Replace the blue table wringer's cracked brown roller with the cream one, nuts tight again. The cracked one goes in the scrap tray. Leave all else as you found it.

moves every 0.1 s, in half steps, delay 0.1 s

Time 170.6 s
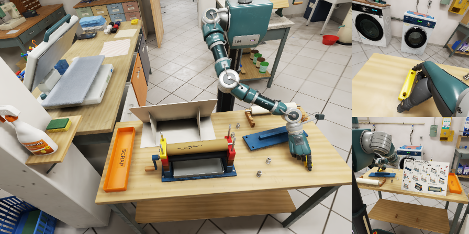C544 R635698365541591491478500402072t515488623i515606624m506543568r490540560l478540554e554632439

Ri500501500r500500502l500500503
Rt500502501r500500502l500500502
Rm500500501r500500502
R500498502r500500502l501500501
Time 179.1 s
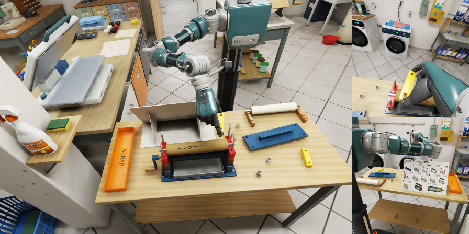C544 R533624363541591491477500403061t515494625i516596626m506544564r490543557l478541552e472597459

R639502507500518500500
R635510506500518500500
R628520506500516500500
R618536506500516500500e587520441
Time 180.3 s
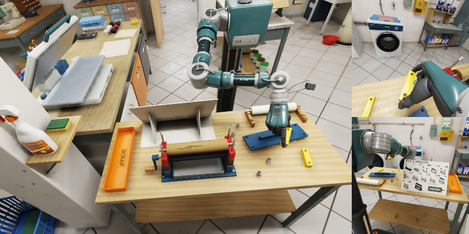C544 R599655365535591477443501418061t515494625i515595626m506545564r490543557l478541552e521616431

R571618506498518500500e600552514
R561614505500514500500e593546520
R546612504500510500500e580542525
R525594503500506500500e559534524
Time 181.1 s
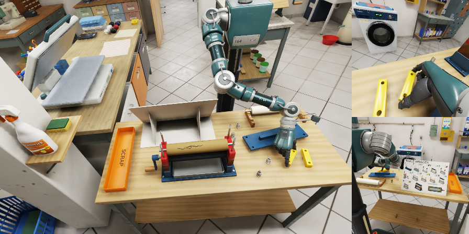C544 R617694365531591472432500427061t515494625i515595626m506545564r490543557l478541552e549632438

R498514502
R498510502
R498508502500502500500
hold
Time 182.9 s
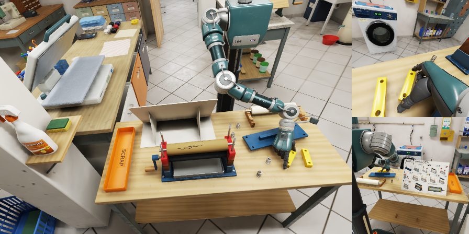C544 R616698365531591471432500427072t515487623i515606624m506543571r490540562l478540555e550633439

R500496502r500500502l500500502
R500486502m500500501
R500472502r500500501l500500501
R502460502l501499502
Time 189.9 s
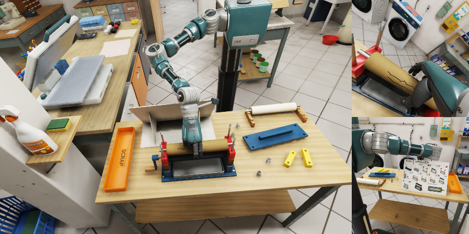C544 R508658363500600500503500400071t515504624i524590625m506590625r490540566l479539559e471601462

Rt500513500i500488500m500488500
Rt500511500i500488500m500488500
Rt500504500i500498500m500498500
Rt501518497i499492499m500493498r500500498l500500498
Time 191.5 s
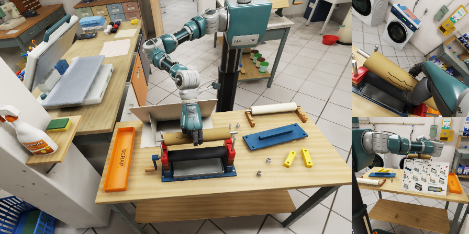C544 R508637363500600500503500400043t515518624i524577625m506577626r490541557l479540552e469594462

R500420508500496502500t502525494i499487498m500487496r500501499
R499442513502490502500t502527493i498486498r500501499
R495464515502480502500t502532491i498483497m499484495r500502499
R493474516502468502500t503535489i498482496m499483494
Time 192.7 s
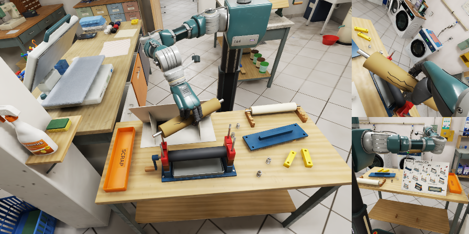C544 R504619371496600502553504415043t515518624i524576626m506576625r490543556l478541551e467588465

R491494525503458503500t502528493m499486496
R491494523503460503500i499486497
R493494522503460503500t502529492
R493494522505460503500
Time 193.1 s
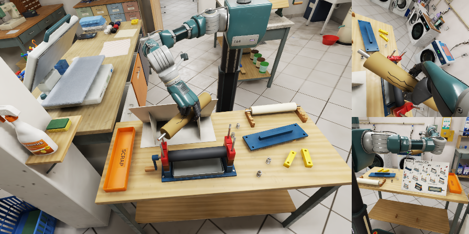C544 R501619376492600502577507437044t515518624i523576625m506576625r490543556l478541551e467588465

R493494524505460503500
R493494524503460503500t502530492i498485497
R493494524503458503500
R493494524503458503500
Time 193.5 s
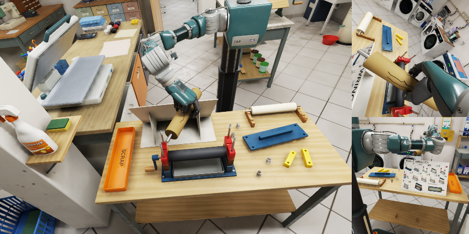C544 R499619380490599502592510461043t515518624i524576625m506576625r490543556l478541551e468588463

R493494522503460503500e509492486
R493494522503460503500e509490486
R493498522503464503500
R496504519502472502500
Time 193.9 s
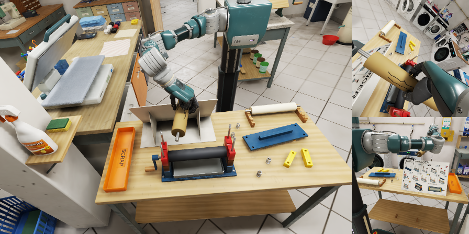C544 R497619383488599500598512485043t515518624i523576625m506577625r490543556l478541551e470587461

R499506513502484502500t503531491i499484497m500485495
R501502506
R503498503500498502500
hold
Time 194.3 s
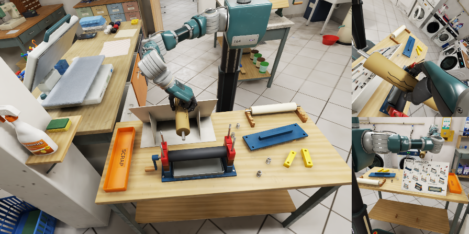C544 R495621386486599500599514503043t515518624i524576625m506577625r490543556l478541551e470588460

hold
hold
Rt502530492m499485496
R505492503
hold
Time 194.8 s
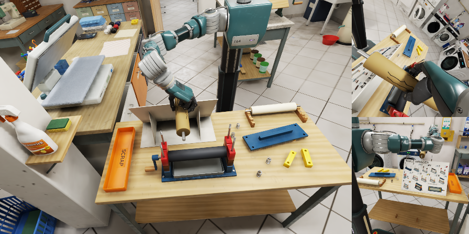C544 R495622386486599500599514503043t515518624i524576626m506576625r490543556l478541551e470588460

hold
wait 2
B500497500
B501492500
R503494503t503529492i499485497m500486496 B501485501
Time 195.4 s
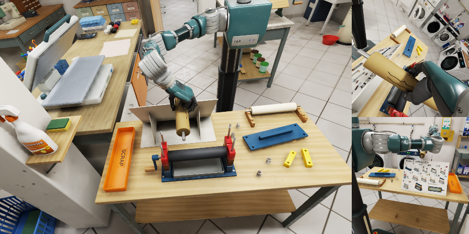C544 R495621386486599500599514503043t515518624i524576626m506577625r490543556l478541551e470588460

B502479501
B502473500
B503468500
B503464500
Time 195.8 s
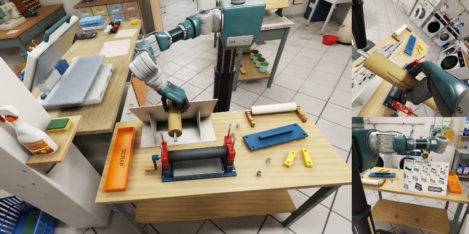C544 R486621385486599500599514503043t515518624i524576626m507577625r490543556l478541551e463588459

B504460501
B504456501
B505453501
B505450501
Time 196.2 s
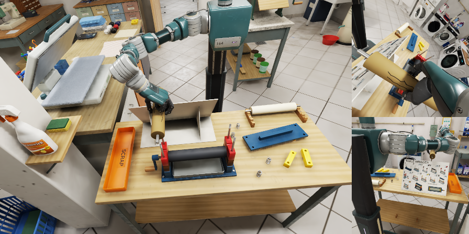C544 R470621384486599500599514504043t515518624i524576626m507577625r490543556l478541551e447588458

B505449501
B504448501
B504448501
B504449501
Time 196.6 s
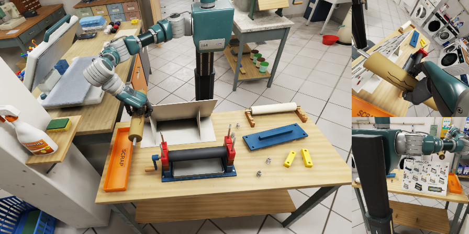C544 R449621383486599500599514504043t515518624i524576626m507577625r490543556l478541551e426588457

B505450501
B504453501
B504455501
B504459501
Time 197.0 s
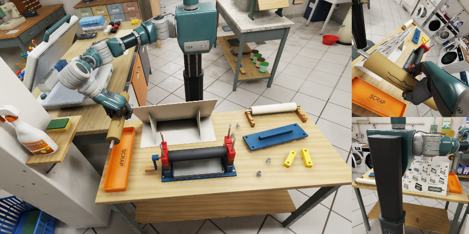C544 R430621382486599500599514504043t515518624i524576626m507577625r490543556l478541551e406588456

B504463500
B503468500
B502472500
B502478501
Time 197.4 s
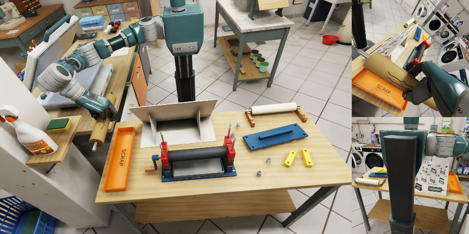C544 R415621381486599500599514504043t515518624i524576626m507577625r490543556l478541551e391588455

B501484501
B501491500
hold
hold
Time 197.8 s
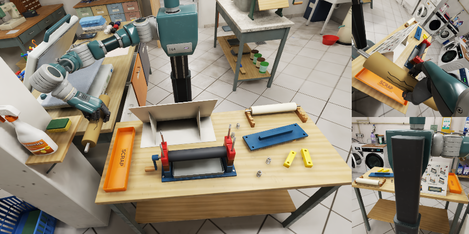C544 R409621381486599500599514504043t515518624i524576626m507577625r490543556l478541551e384588454

hold
hold
hold
hold
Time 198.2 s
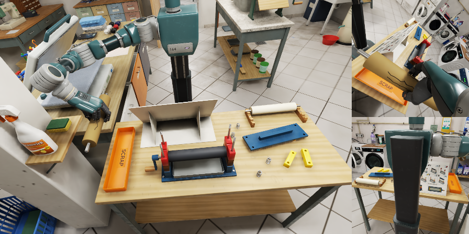C544 R410621381486599499599514504043t515518624i524576626m507577625r490543556l478541551e384588454

hold
hold
R505496503
R503502503
R503518505
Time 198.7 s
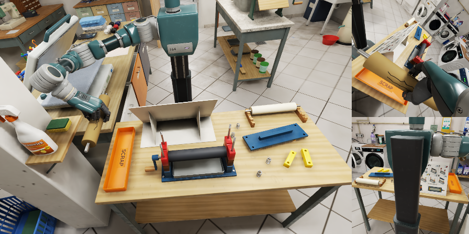C544 R410621381486599500599514504043t515518624i524576626m507577625r490543556l478541551e384588454

R503556505
R504596507
R502624508
R502630508e502544510
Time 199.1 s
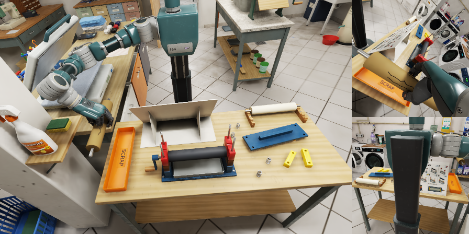C544 R410633381486599500599514504043t515518624i524576626m507577625r490543556l478541551e383592456

R502632508e507546505
R504630507e512546499
R503624505e517546494
R503610505e519542492
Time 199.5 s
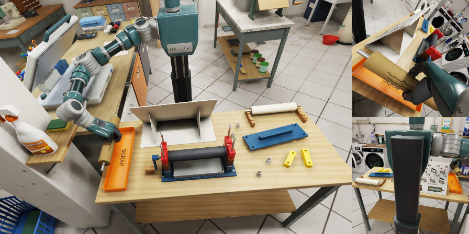C544 R409661382486599500599514504044t515518624i524576626m507577625r490543556l478541551e384602458

R503586505e518536490
R503558503e517526492
R503524503e510514492
R503504503e505504495
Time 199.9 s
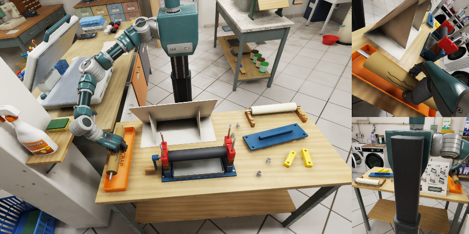C544 R409680382486599500599514504044t516518624i524576626m507577625r490543556l478541551e387609456

hold
hold
hold
hold
R503510505500502500500
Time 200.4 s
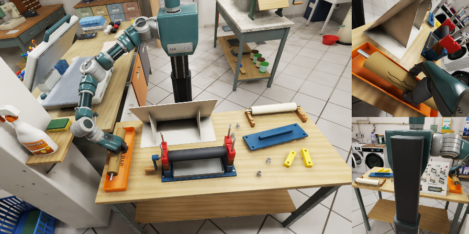C544 R409682382486599500599514504044t515518624i524576626m507577625r490543556l478541551e388610456

R504528509
R504544511
R504542507
R503532505
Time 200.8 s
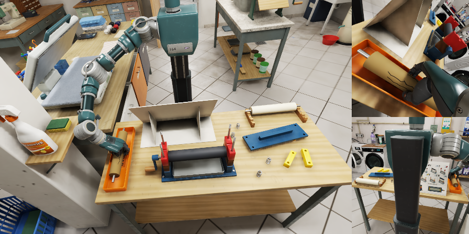C544 R410689384486599500599514503044t516518624i524576626m507577625r490543556l478541551e389612456

R503520503
R505508503
hold
hold
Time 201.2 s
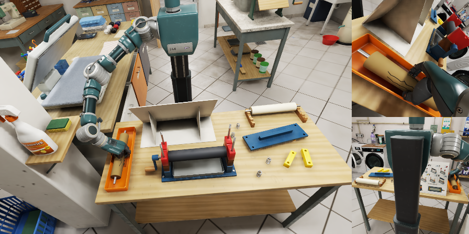C544 R410693384486599499599514503043t516518624i524576626m507576626r490543556l478541551e390615456

R503498503t502528493i499486498
R503500503t502521495i499489498m499490497
Rt500507499i500496499m500497499
Rt500499500i500501500m500501500
Ri500501500
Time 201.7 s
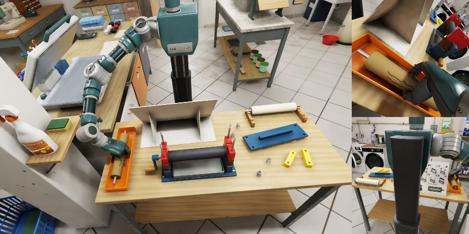C544 R410693384487599500599513503044t516518624i524577626m507576626r490543556l478541551e390615456

Rt500498500i500501500m500502499
Rt500496500i500501500m500503499
Rt500492500i500504500m500506499r500499501l500499501
Ri499504500m500507499r500499502l501498503
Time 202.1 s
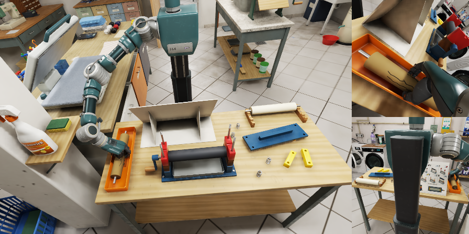C544 R410693384487599500599513503045t516518625i524579626m507577627r490543556l478541551e390615456

Rt499491500i499502500m500507498r500498506l501498505
Rt499490500i500498500m499508498r500499504
Rt499489500m499509498r500499506
Rt499487500m499510498r500499505l500500502
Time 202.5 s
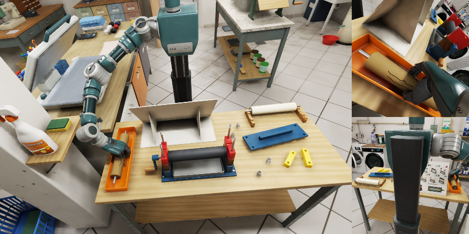C544 R410693384486599500599514503046t515519624i524582626m506577626r490541561l479539556e390615456

Rt500486499r500499503
Rt500485499m500511497r500500502l500500502
Rt500483500m500512498l500500502
R502500502t499482500m500512498
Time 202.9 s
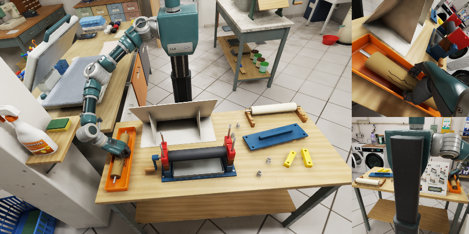C544 R410693384486599500599514503045t515520624i524581626m506578625r490540565l479539557e390615456

R502498502t499480499m500513498
R503484503t499479499i499499499
R503468503t499477499m500514498
R500452502t499484501m500507501
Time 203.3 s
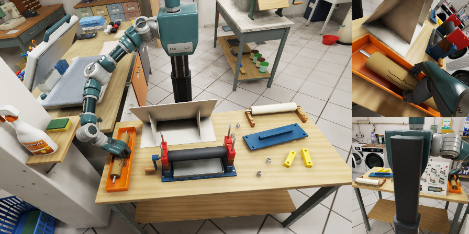C544 R410692384487599500599513503046t516519623i524581626m506578624r490540566l478539559e390615456

R500446502t500507500i500494500m500494501r500500498l501500499
R500444502t502534496i499487499m500480499r500500497l501500497e486474503
R502444502t503538493i499485498m500480497l501500498e488472501
R505434503t501515497i500496500m500494499r500500499
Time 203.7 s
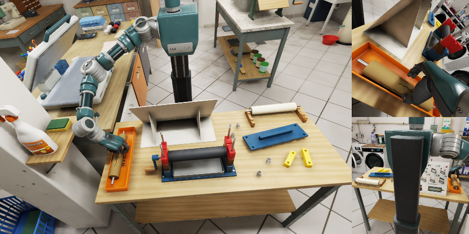C544 R410682384486599500599514503040t515520624i523573625m506577624r490540564l479539558e387610458

R513420503500502500500t499484503i501513502m500512502r500500502l500500502
R530400508500514502500t498466505i501523502m500522503
R552388511503526503500t499471503i501518500m500518502
R571384515505534505500l500500501
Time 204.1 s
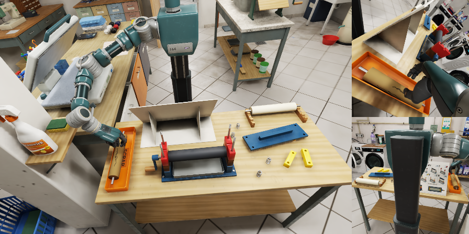C544 R412667384485599500599515500046t515520624i523580626m506581625r491540565l479539558e383604460

R581388517507538505500e491460498
R588392518508542507500i500501500
R592396517506542507500
R596408520505542505500
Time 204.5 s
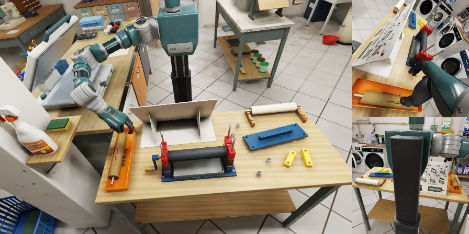C544 R425646387483598507596518479071t515504625i524589625m506590625r490540566l479539559e381596461

R603422521505542505500
R609440524507542505500
R618454526508542507500e532478450
R624468526506542507500
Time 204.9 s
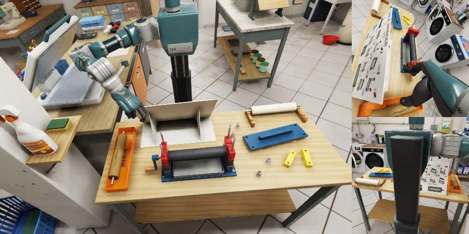C544 R447628392482597517583524451072t515503625i524590625m506590625r490540566l479539559e384591454

R631480527506540507500
R635492530505540505500
R637498530505542505500
R640500531505542505500e594484424
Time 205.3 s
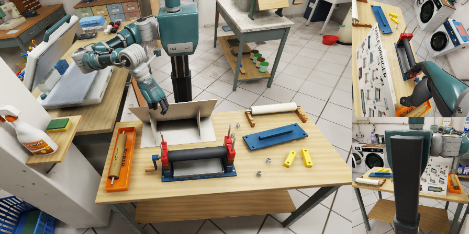C544 R473623397483595526565531431072t515503625i524590625m506590625r490540566l479539559e395588441

R640498531505542505500e603480429
R638498532505542505500e613480435
R637498530505542505500
R637502530505542505500
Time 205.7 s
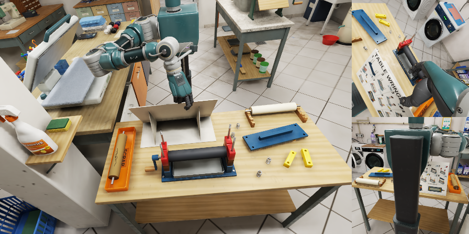C544 R500623403488593534542536416072t515504625i524590625m506590625r490540566l479539559e416584426

R635500530505540505500
R627500530505538505500
R614500527505534505500
R582506519503526503500e585488496
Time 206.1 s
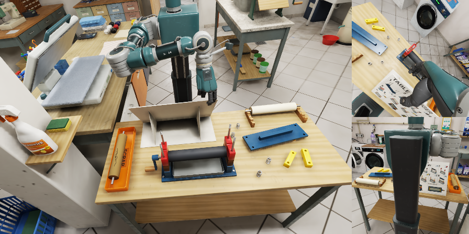C544 R524623408494592540519540410072t515504625i524590625m506590625r490540566l479539559e444582418

R550514514500516502500e549498500
R520512506e522502497
hold
hold
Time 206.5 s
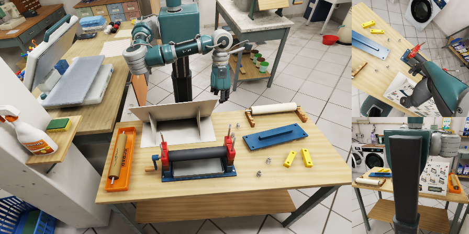C544 R540625412498591542503542409072t515503625i524590625m506590625r490540566l479539559e457581417

hold
hold
hold
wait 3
B500502500
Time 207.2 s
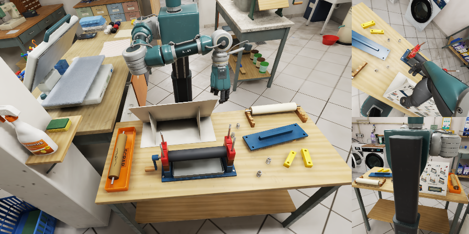C544 R540625412498591542503542409072t515503625i524590625m506590625r490540566l479539559e457581417

R500500502 B500508500
B499517500
B498527500
B497536501
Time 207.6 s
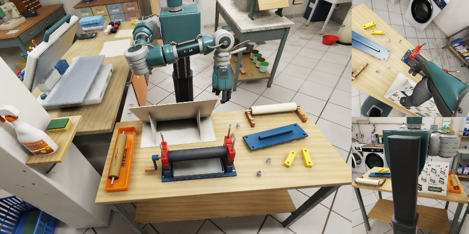C544 R543625411499591542503542409072t515503625i524590625m506590625r490540566l479539559e460581417

B497544501
B497550501
B497556501
B497560501
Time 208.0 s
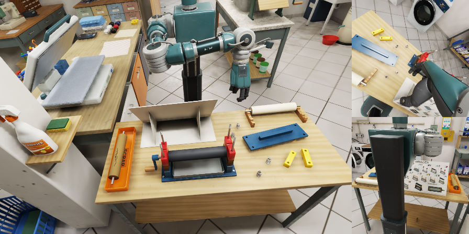C544 R562625412498591542504542409072t515503625i524590625m506590625r490540566l479539559e477581418

R500500502 B496563501
B496564501
B496565501
B496564501
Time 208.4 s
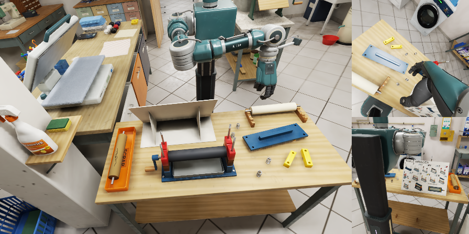C544 R588625413498591542504542409072t515503625i524590625m506590625r490540566l479539559e502581418

B496562501
B496558501
B497552500
B497546500
